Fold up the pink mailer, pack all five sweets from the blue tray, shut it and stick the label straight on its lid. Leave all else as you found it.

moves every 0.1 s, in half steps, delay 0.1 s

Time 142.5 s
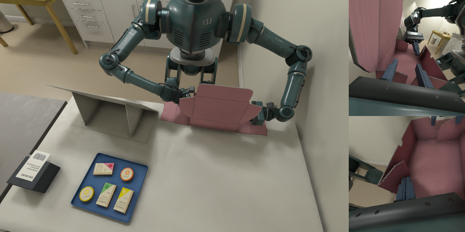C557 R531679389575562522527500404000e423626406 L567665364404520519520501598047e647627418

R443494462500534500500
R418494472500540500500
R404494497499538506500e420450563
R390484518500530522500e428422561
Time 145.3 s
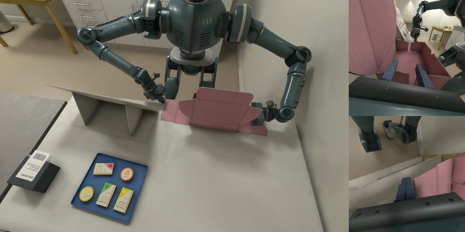C557 R483690398548587492586451484000e396611434 L567666363404520519522514596047e646628417

R511442495
R511436489500500502500
R514440483500500504520
R524428478499502512500
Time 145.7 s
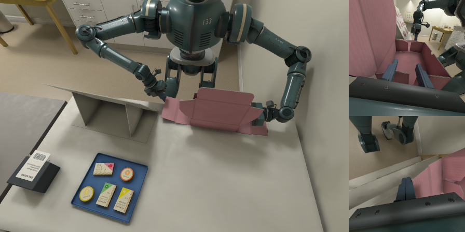C557 R485681397548587491586451484000e396607434 L567666363404521519522514597047e646628417

R536414477498502520533e538438441
R560410480493504527500e567420414
R578418481489506531531e596414401
R586436482485508531500e620420401
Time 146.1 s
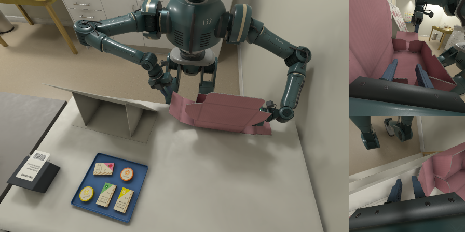C557 R493665392536593488591462483032e404596422 L567666363404521519522514597048e646628417

R586458482483506529525e627430416
R578478483483506527500
R568492484483504527511
R556506485481502526500
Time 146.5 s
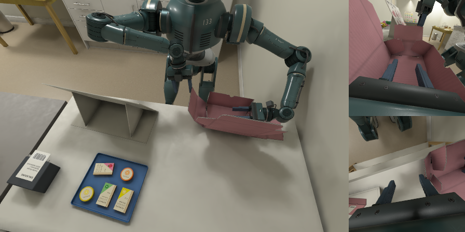C557 R510655389515596477596481482066e430581404 L567666363404521519522514597048e646628417

R549518489480502524500
R541530490478502520500
R537540491480502518503
R527548493487500513500
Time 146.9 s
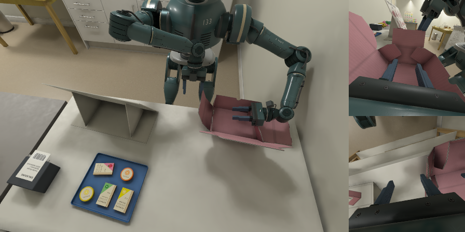C557 R521658386498593463598495482070e453577397 L567666363404521519522514596048e646628417

R519544494491500507500
R511528495496498504500
R506514499
R502504500
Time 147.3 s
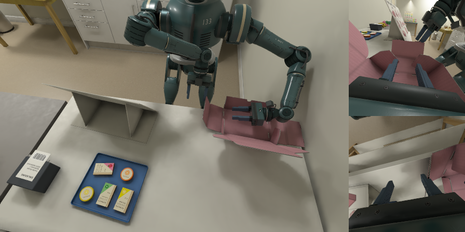C557 R525666385491590456598501481072e465580395 L567666363404521519522514596048e646628417

hold
hold
hold
hold
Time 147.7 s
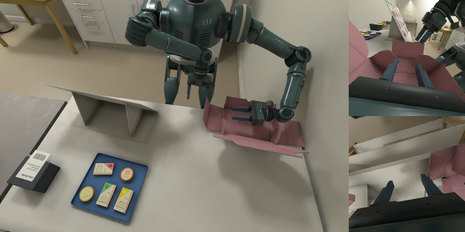C557 R525666385491589456598501482072e465581395 L567666363404521519522514596048e646628417

R492494501499500474484 L504468498503498488540
R482488500495500443500 L514440499504494476540
R476496494494500421500 L542436498505492464540
R479508490493498411500 L573454497506492460540
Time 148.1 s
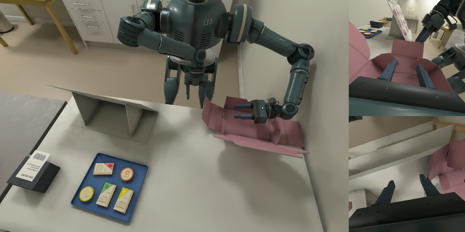C557 R523665385508589455597482482062e453582396 L568660363406528518521510597056e648623419

R485518487494498415500 L591474493507494465535
R487522487493500431500 L585490496507496471500
R491516489494500459500 L555498497504498482500
R496506496498500484500
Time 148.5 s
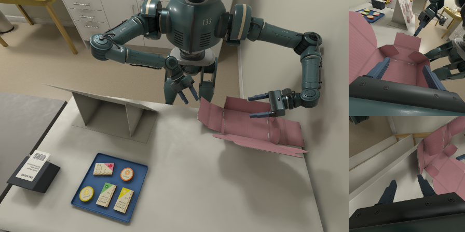C557 R520668383555568451571431483056e419605406 L585653362415550515518501598092e652614425

hold
R500500498 L500502500500500500500
R500498496500500502484
R513490491500498500500 L500500500
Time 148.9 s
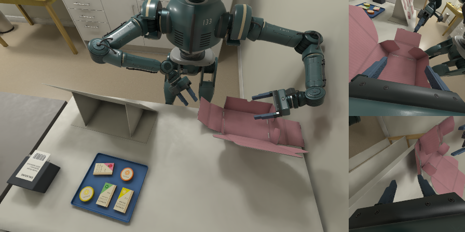C557 R520669382560563451565426484056e415610409 L587654362416553515518500598100e652613425

R526480484502496500500
R534478479502496498500
R536484477502496498500
R537502475e535492475
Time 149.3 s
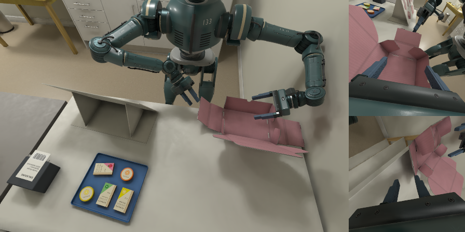C557 R524666379561564453566426485040e419606406 L587654362416553515518500598100e652613425

R537516473
R530524477
R522520484500500500460
R511512491
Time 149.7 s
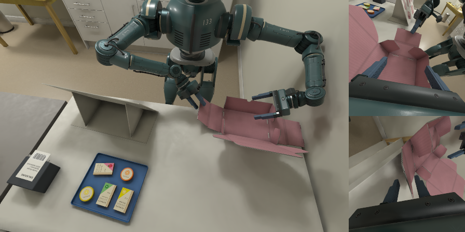C557 R531668374562564454565426485040e427607401 L587654362416553515518500598100e652613425

hold
hold
hold
hold
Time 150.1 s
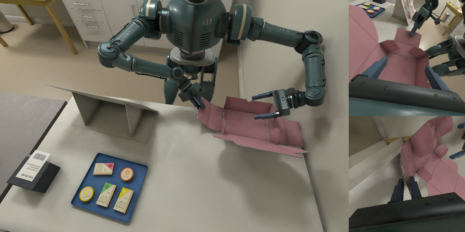C557 R533669373562564454565426485013e428608400 L587653362416553515518500598100e652613425

hold
hold
R498500502
R483500504
R465500507502498500500
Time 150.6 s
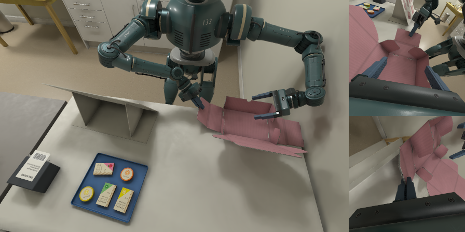C557 R533669373562564454565426485003e428608400 L587654362416553515518500598100e652613425

R443500511
R426500513500498500500e431502552
R416500516500498502500e417516568
R416500516500498502500e421506573
